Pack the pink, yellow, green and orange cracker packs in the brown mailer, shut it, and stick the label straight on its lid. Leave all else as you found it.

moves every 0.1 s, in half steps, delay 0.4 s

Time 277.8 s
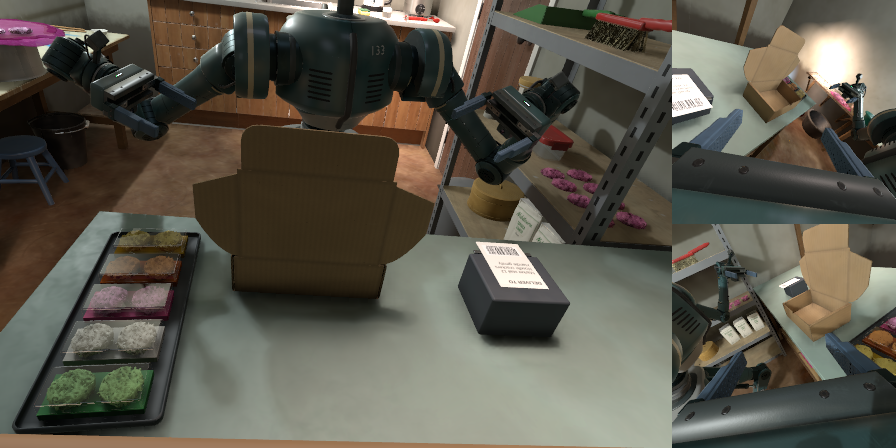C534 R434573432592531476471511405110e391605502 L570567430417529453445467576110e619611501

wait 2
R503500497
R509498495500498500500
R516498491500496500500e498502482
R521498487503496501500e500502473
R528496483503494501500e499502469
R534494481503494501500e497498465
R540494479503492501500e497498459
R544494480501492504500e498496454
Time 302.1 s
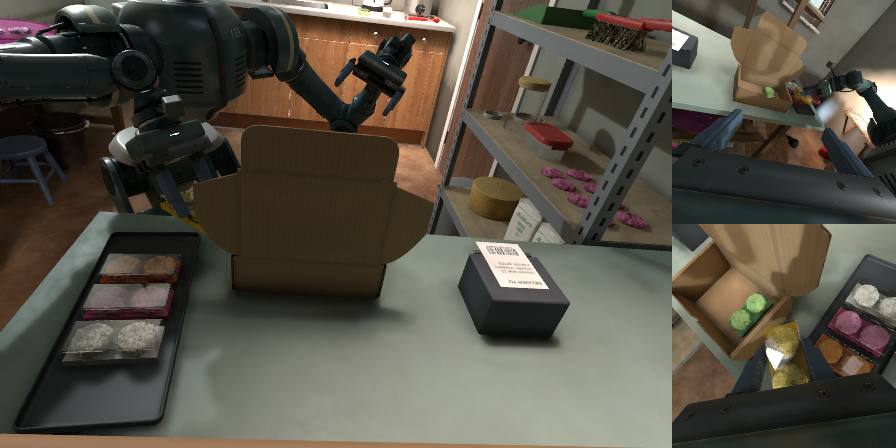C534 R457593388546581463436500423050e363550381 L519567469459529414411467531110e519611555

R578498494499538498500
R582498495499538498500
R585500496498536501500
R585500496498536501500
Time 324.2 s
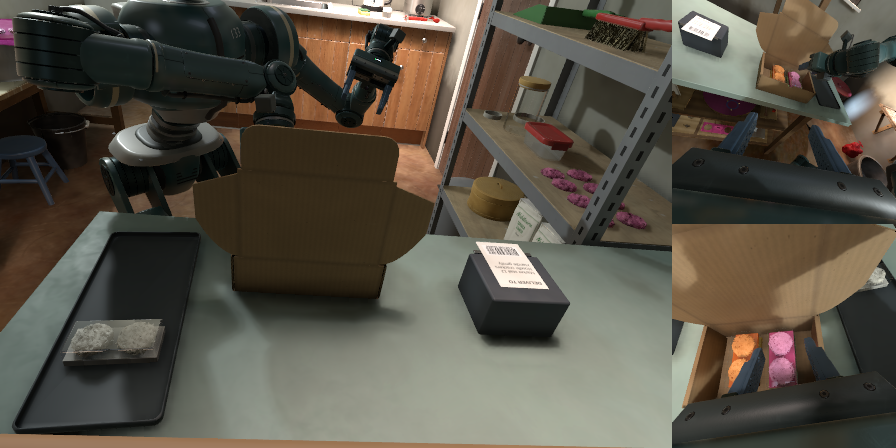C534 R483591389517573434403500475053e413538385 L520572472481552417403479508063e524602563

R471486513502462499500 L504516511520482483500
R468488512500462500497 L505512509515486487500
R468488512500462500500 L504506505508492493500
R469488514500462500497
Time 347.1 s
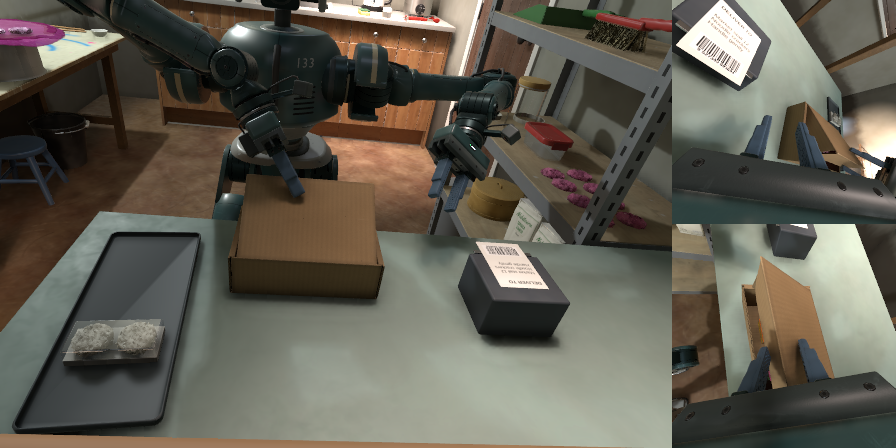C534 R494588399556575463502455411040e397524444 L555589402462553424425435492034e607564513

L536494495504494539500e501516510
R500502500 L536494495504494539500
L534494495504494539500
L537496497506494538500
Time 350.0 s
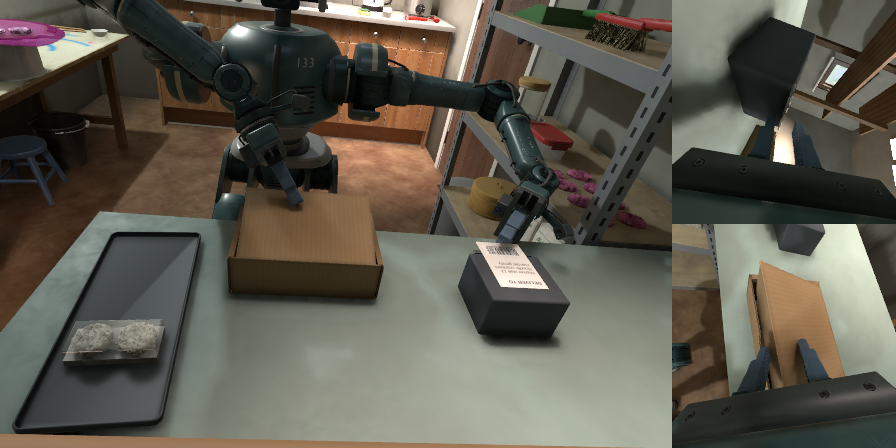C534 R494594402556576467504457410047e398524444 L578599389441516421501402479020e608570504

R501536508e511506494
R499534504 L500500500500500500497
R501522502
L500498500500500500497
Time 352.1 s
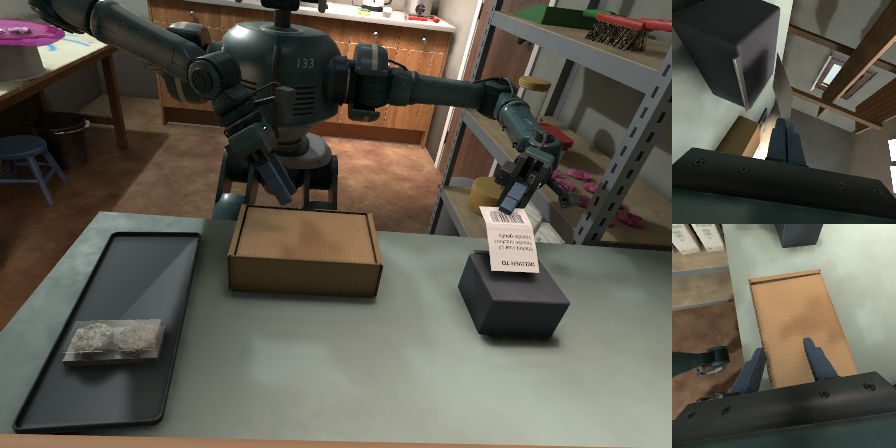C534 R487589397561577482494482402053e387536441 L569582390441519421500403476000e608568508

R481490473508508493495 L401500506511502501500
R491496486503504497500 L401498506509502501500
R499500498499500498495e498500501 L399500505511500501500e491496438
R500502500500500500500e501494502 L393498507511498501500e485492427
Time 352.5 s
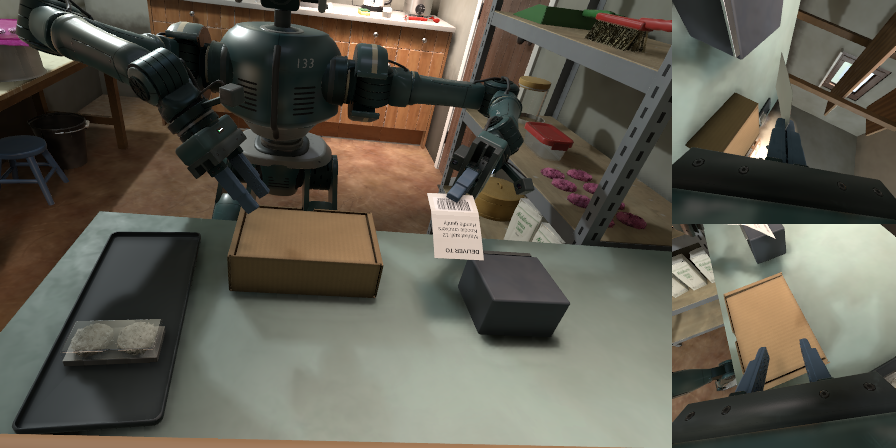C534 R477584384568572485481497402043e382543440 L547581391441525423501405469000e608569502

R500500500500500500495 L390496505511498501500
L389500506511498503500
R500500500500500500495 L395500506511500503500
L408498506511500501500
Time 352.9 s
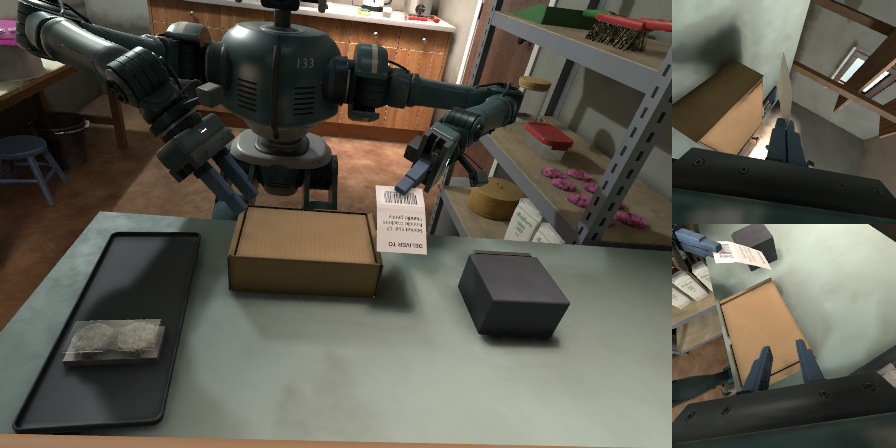C534 R475584381569571485478500402033e382544440 L523580393441531425501408461000e606568489

R500500500500500500495 L436500503e468498439
L469500501e485496471
R501500502500500500495
hold
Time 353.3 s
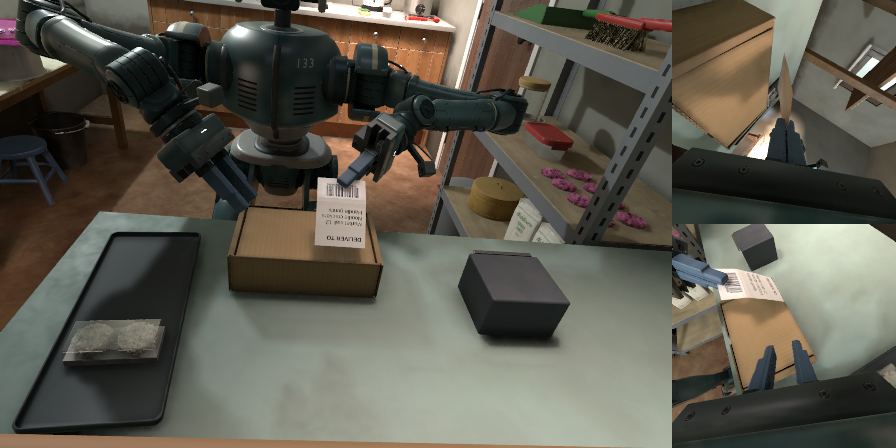C534 R475584381569571485478500402023e382544440 L502580394441536428502411454000e599569470

R500500500500500500496
hold
R500500500500500500497
hold
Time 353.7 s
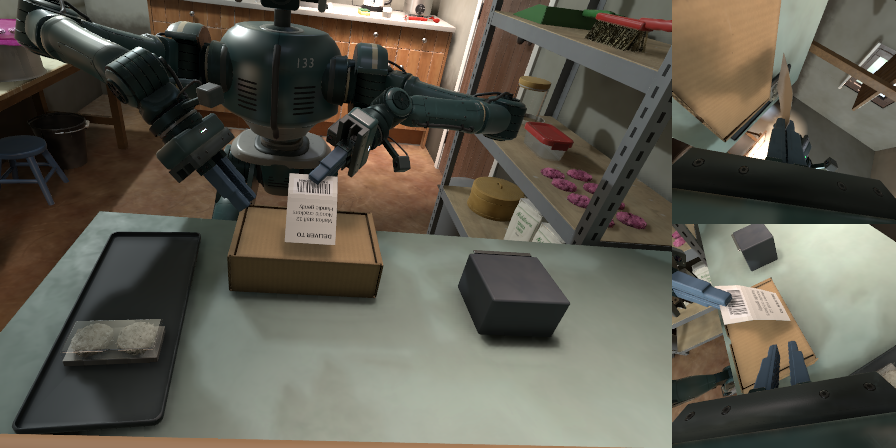C534 R476584381569571485478500402013e382543440 L498580394441537428502411454000e597568467

L501502502
L499518503
L499536504
L499544509
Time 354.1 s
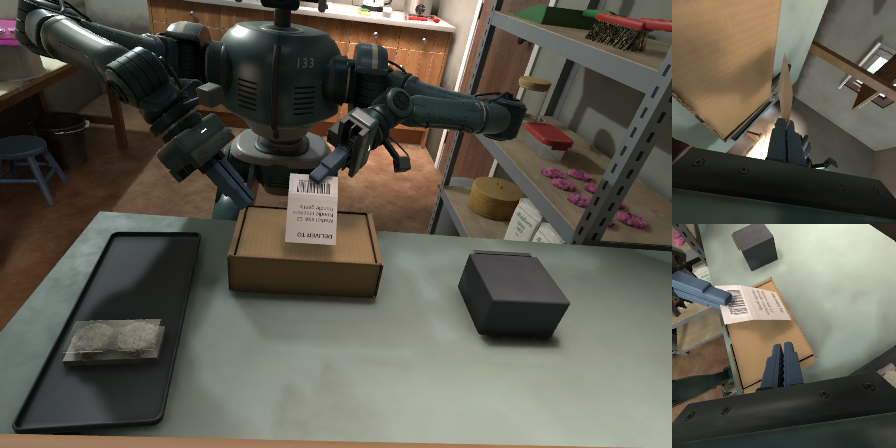C534 R475584381569571485478500402000e382543440 L498580394441537428502411454000e597568467

R504502499 L500538513e502530508
R525510494 L499534515e500534506
R553520489 L499534515e501536508
R579534485 L500534515e502538512
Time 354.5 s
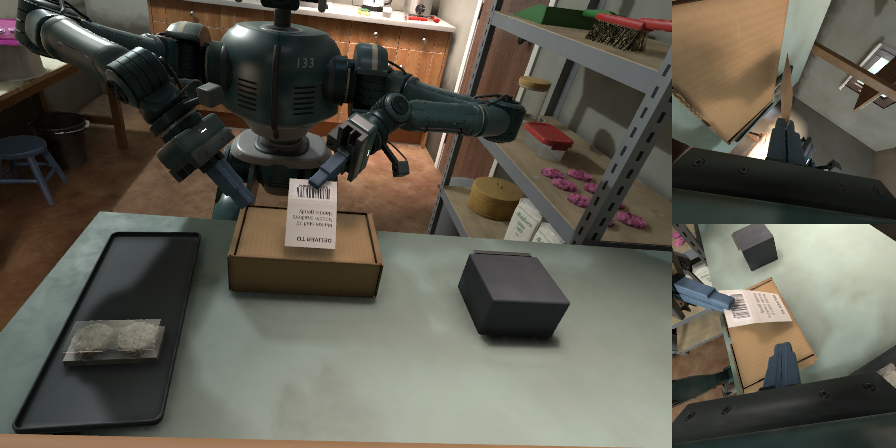C534 R475584381569571485478500402000e382543440 L498586395441537428502411454000e597572468

R592542486 L502534512e499534511
R586546492498500501500 L499534511502500499500e499534509
R567544500 L498530507e496536508
R537540503 L499518504
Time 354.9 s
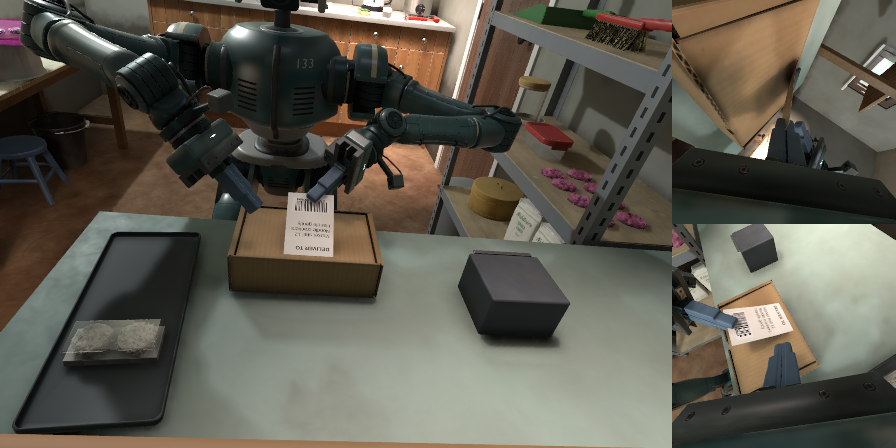C534 R483586380569571485478501402000e390545436 L498592398441537428502411454000e598579469

R513538502 L501508502500500500513
R500524500 L500502500
hold
hold
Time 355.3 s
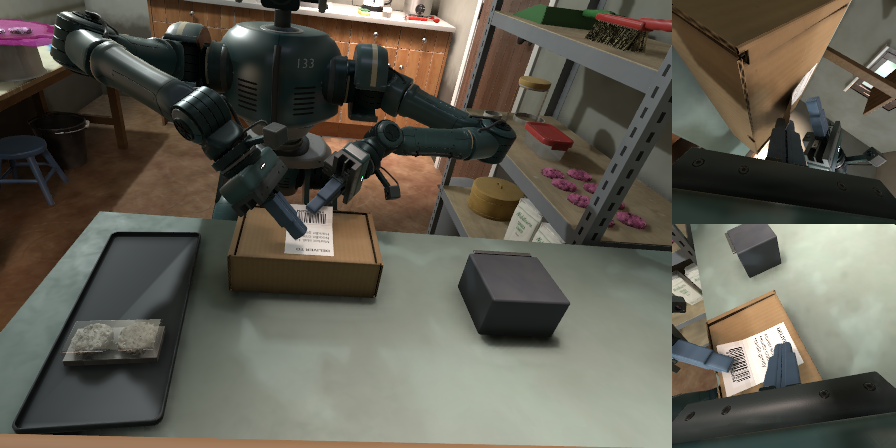C534 R499597379569571485478500402000e402548432 L498599400441537428502412453000e597585471

L500506506
L498498521
L499486542504500501500e509502516
L514474550513500500500e517484526
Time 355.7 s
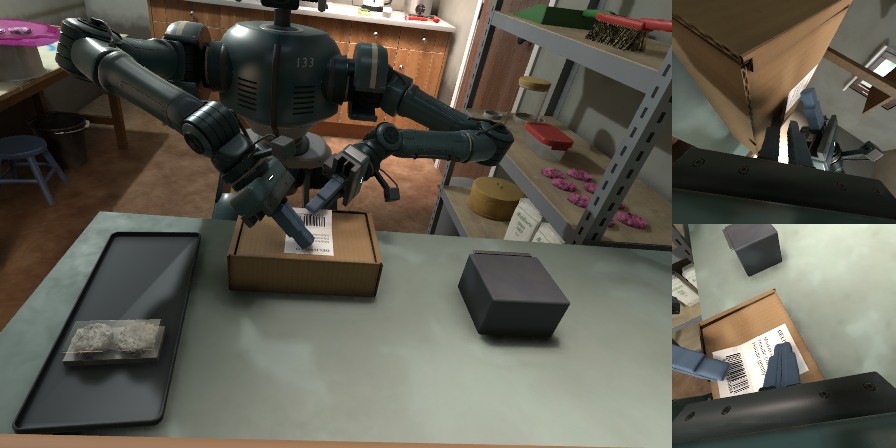C534 R499598379570570484478500402000e401549431 L498598399442536427502411454012e597586471

R500510500 L533466544523500501540
R500500506 L552462538528504495540
R499486515 L565460532524508490540
R498486534 L570462522507514483537
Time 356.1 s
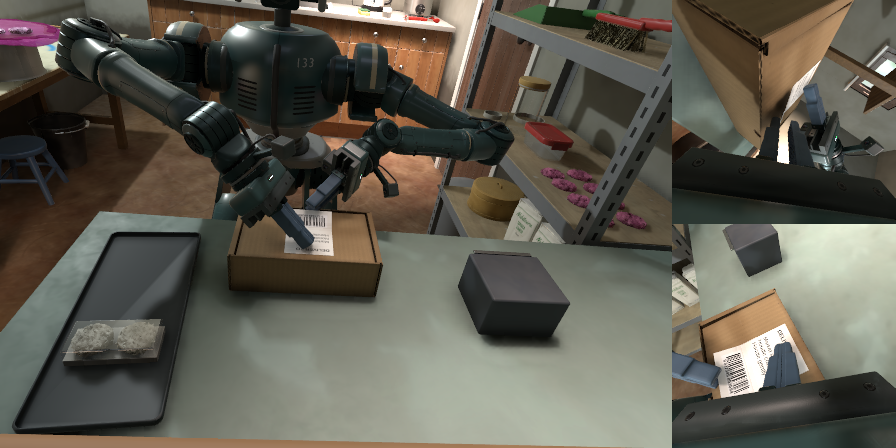C534 R499598379570570484478500402000e401549431 L499595406442539429502413451013e599585474

R497494549 L567470512493518477500
R497514543 L566476504483520474500
R498526526 L564478503481522474500
R499522511 L566478502481522473500
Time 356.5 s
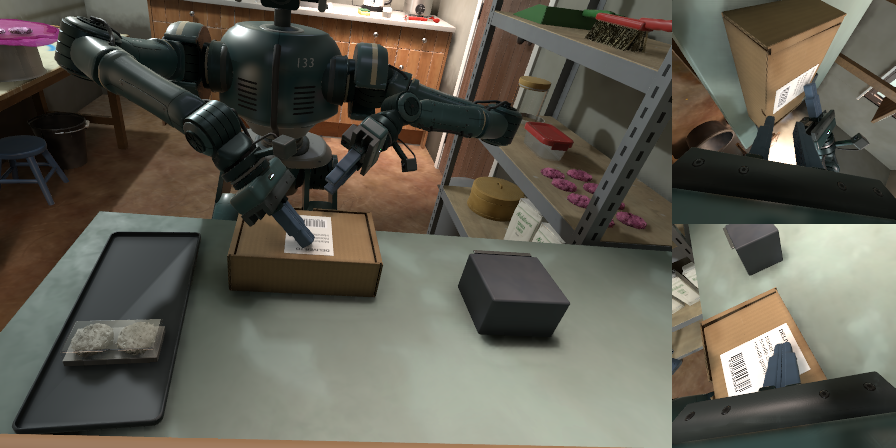C534 R499596381569571485478500402000e400546432 L509588413441552438496421439036e605573486

L566478502483522472500
L559482502484520476500
R500512506 L547484502486516481500
R499500511 L528492502492510488500
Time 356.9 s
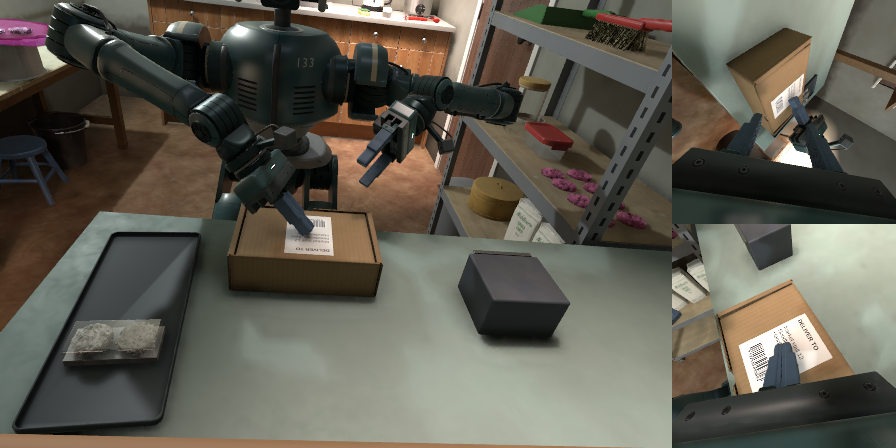C534 R499598388570570483478499403000e397544434 L524583414442556440470418452060e607568499

R500486519
R499484536 L502500499499500498500
R499492551
R497514545
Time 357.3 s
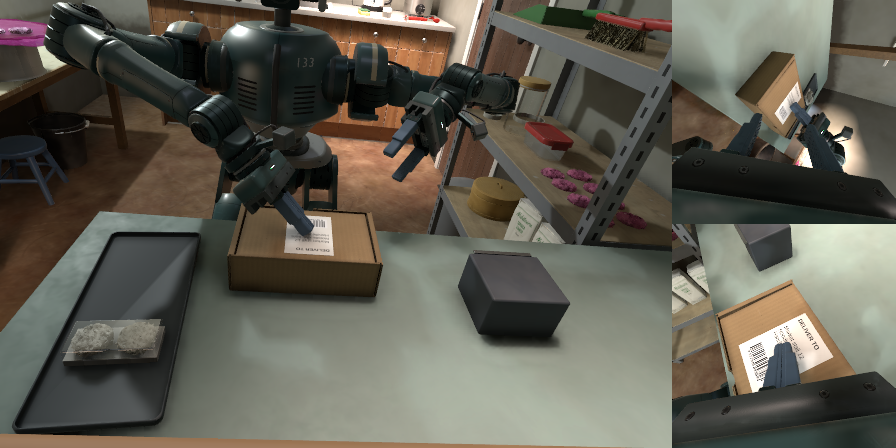C534 R499598388570570483478499403000e397544434 L533579415443558442455419463060e608566506

R498528526
R499524511
hold
hold
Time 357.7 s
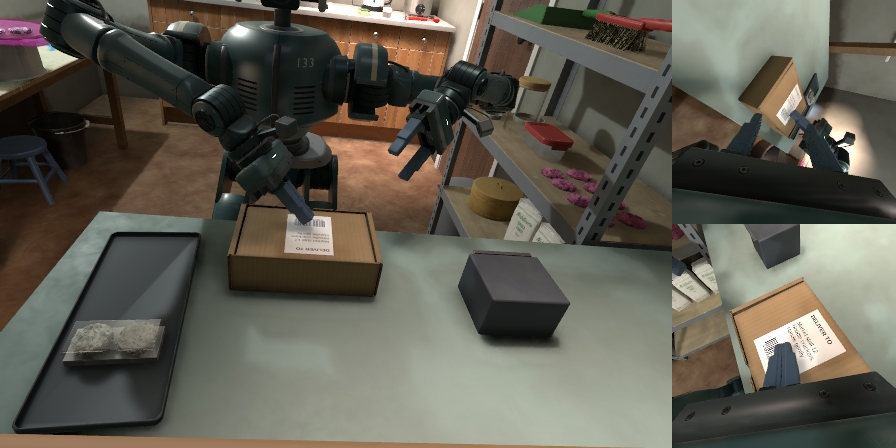C534 R499597397569571484478500402000e395539436 L534579415444559442453419464060e608566506

R499512504
R499498504
R499480504503500503540
R492460501503500501540
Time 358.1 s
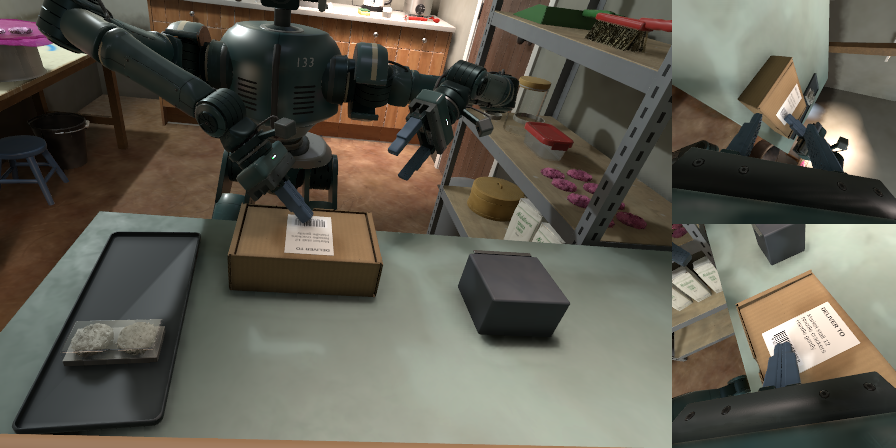C534 R498598398570570483478499403000e395539436 L534579415444559442453419464060e608566506

R482448495500502500540
R458446488500506500540
R438444484500510500540e454474533
R425448482500514500540
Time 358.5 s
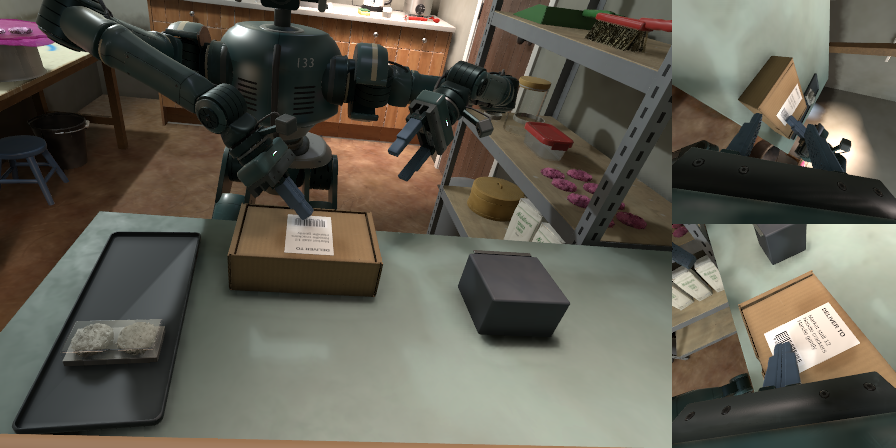C534 R498595398569571485478500402000e394537437 L534579415444559442453419464060e608566506

R421452481500518500540
R418456480500520500540
R418458480500518500534
R428464483500516500500
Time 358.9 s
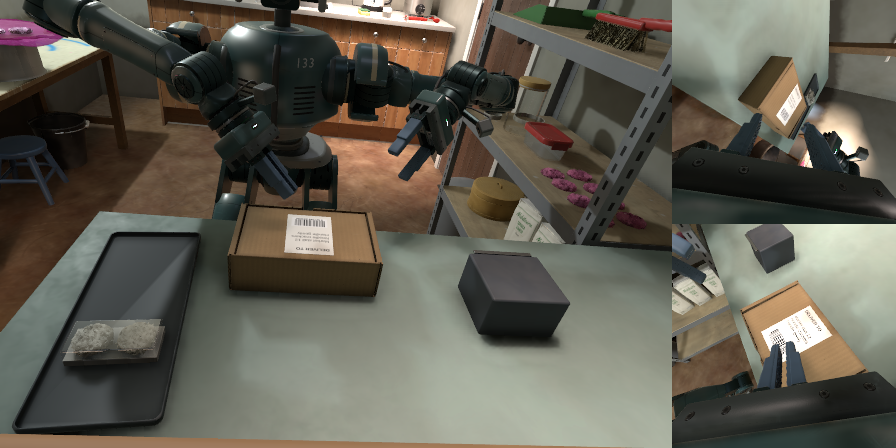C534 R486583395568571480472500404017e385533444 L534579415444559442453419464060e608566505

R443470486500512500500
R468482493500508500500
R489494497
hold
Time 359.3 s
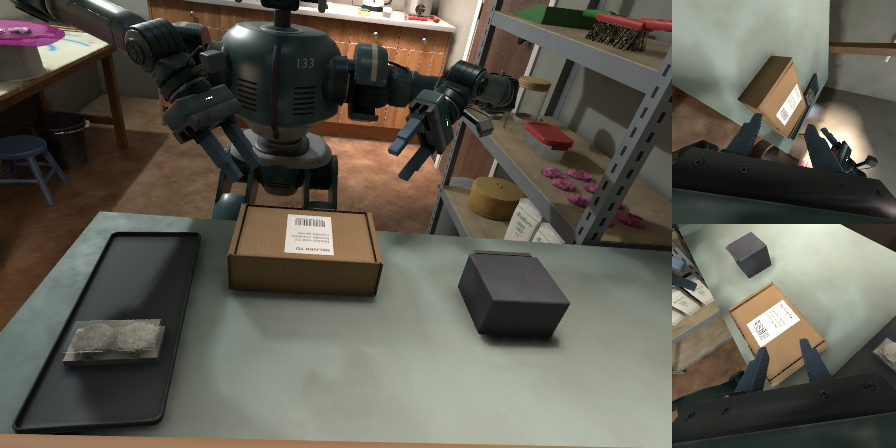C534 R470575391565570471459500409053e374531452 L534579415444559442453419464060e608566505

hold
hold
hold
hold
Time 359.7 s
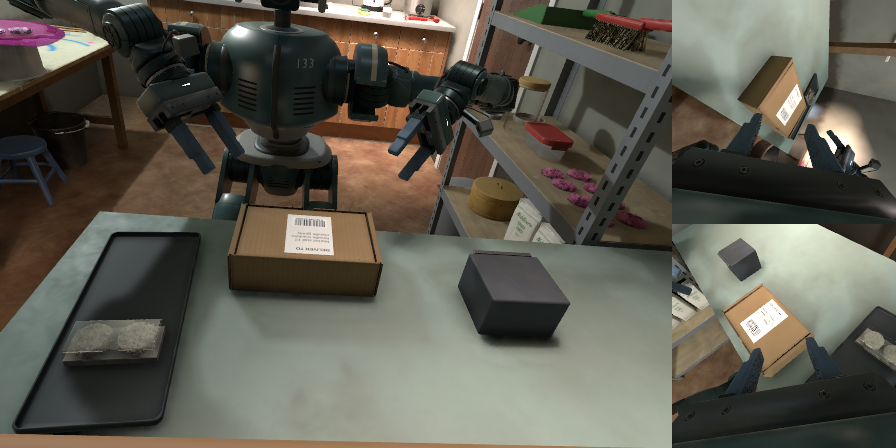C534 R466572390564570469456500410060e372530454 L534579415444559442453419464060e608566505

hold
hold
hold
hold
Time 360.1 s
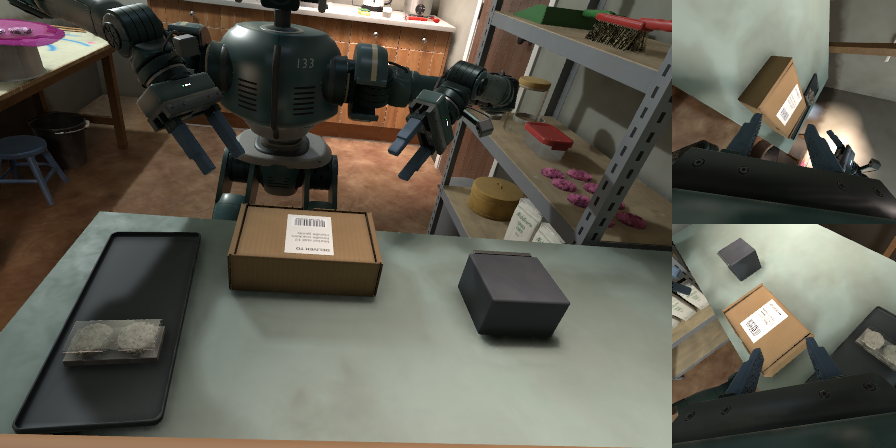C534 R466572390564570469456500410060e372530454 L534579415444559442453419464060e608566505

hold
hold
hold
hold
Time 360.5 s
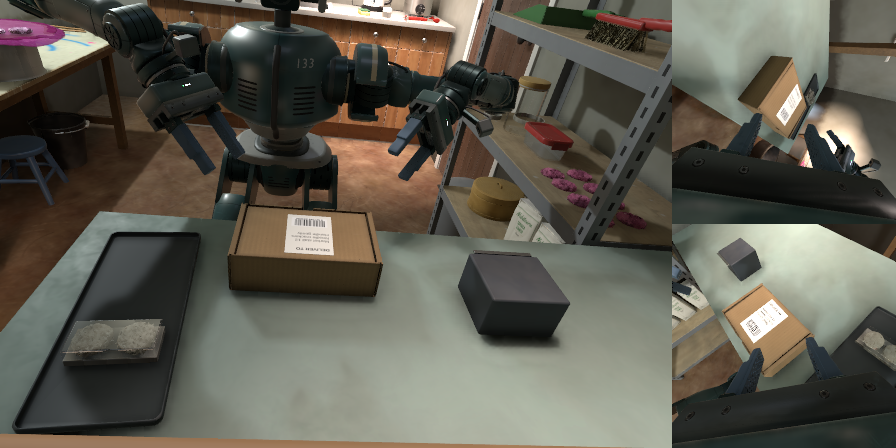C534 R466572390564570469456500410060e372530454 L534579415444559442453419464060e608566505

done
